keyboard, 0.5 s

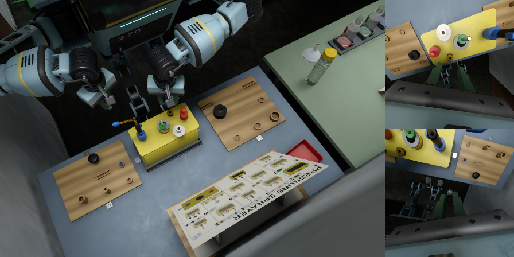R -283 820 452, 1 100 1, -59 1 -81, 16. L -86 854 479, -1 100 -1, -100 -1 2, 37. Base. Camera 1141, 0 92 40, 100 0 0

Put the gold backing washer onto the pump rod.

R> x4 L> d1 f57 w1
